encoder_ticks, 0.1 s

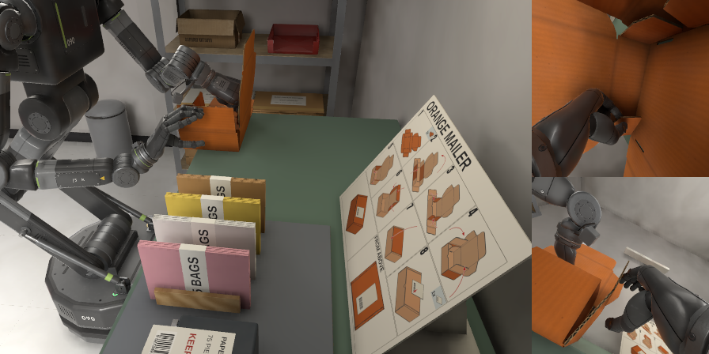R joints -11 20 -19 103 17 41 -7, 432 -144 908, 95 30 -5, 3 6 100, 73, tips 15 4 124, 21 93 125, 4 90 125, -13 91 122, -28 93 108. L joints 34 7 -49 104 -15 -90 7, 508 59 866, 31 50 -80, -89 46 -6, 0, tips 15 -40 122, 17 -51 123, 7 -45 62, -10 -43 56, -22 -41 51. Torso joints 292. Base. Camera 699 -1024 1370, -8 82 -56, 99 11 1
1927,2277,1835,3219,2247,2509,1970,73,15,4,124,21,93,125,4,90,125,-13,91,122,-28,93,108,2438,2129,1495,3227,1872,1019,2127,0,15,-40,122,17,-51,123,7,-45,62,-10,-43,56,-22,-41,51,292,0,0,2048

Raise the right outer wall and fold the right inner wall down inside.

1928,2279,1835,3219,2246,2510,1971,76,15,3,124,21,96,125,4,90,125,-13,91,122,-28,93,108,2433,2129,1494,3216,1879,1024,2129,0,25,-65,109,24,-22,103,7,-45,63,-11,-43,55,-22,-41,51,292,0,0,2048
